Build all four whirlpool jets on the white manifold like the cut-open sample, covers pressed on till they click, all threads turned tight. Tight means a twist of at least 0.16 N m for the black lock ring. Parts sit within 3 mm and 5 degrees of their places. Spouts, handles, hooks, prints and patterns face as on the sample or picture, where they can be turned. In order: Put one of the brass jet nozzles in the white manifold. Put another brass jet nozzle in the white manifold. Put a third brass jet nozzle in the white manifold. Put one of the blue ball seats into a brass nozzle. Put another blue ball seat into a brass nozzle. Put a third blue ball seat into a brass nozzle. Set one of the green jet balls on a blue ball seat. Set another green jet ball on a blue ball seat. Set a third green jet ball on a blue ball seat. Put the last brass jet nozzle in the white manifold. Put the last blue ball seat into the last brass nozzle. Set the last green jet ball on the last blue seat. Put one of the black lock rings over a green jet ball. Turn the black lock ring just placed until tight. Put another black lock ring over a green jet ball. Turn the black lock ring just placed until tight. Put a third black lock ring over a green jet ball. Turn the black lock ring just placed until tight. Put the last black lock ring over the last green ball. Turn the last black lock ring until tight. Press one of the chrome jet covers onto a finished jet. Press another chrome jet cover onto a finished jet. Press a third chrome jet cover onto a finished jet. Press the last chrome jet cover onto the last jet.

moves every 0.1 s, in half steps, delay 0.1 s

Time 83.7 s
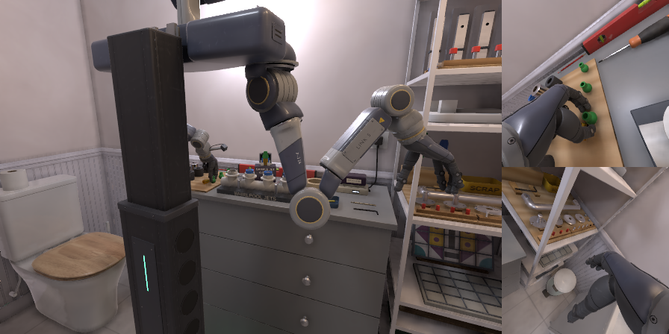C514 R606549402500600500600500503096t515488623i521606624m504606625r487607622l472604602e535558393 L450588558500600500486500401030t515477625i524433626m506431626r490460566l479461560e377500527

Lt500498500i500507500m500506500
Lt500500499i500501499m500506499
Lt501495499i499505498m500502499
Lt501489498i499506498m500502498r500500499l500500498
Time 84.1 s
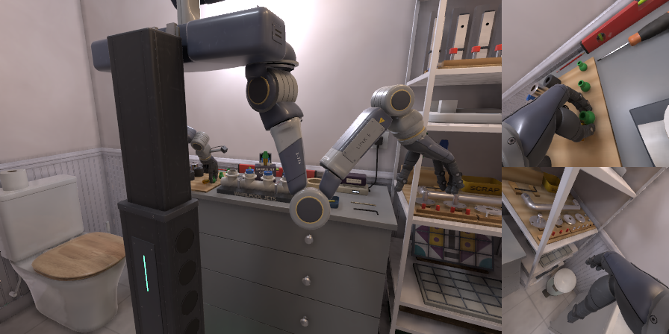C514 R606549402500600500600500503096t515488623i521606624m504606625r487607622l472604602e535558393 L450589558500600500486500401024t514477625i524437626m506437626r490460566l479461560e377501527

L499496498t502486497i499507498m500503498r500500497
L499486498500506500500t501489498i499506499l501500497
L503474496500514500500r500500497
L514454488502522499500i499507498r500500497l501499498e495450503
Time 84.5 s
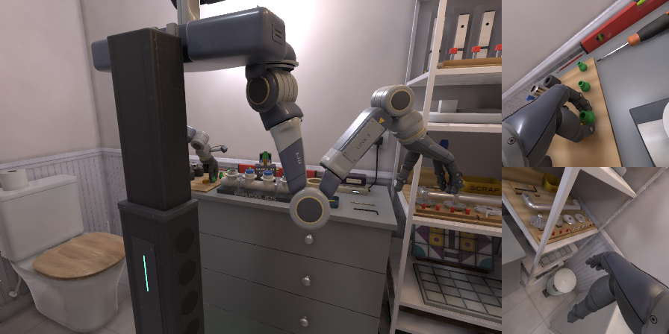C514 R606549402500600500600500503096t515488623i521606624m504606625r487607622l472604602e535558393 L451588557500600500483500401023t514475624i524437626m507437625r490460563l479461557e376498527

L528436479502526499500r500500497l500500498
L546432468500530500500
L562438459498530501500r500500497l500500498e528448520
L571446455500530500500e544458525
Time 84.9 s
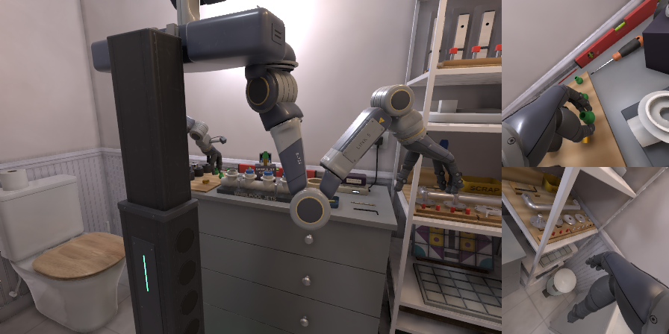C514 R606549402500600500600500503096t515488623i521606624m504606625r487607622l472604602e535559393 L457576553500600500465500406022t514475625i524438626m507437625r490460560l479460555e377488528

L576454450499530498500t502489498r500499498l500499498e548468525
L578462447499530498500e556478526
L578468447500530500500e563484526
L580472446500530500500r499499499l500499499e569490526
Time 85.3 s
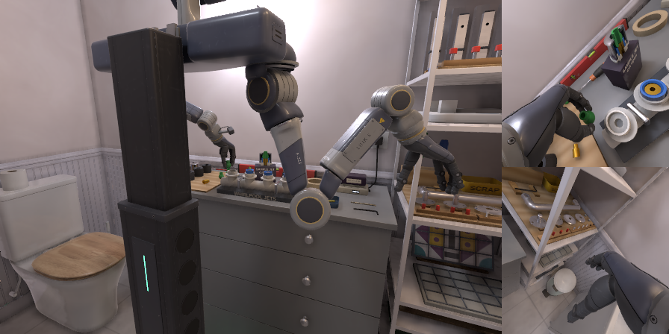C514 R606549402500600500600500503096t515488623i521606624m504606625r487607622l472604602e535559393 L476565541500600500442500418022t514475625i524438626m507437625r490459558l479459553e392480535

L581476448500530500500e574490523
L581480448500530500500e577492519
L582484445499532498500r500498499e577498515
L582488445499532498500e575502511
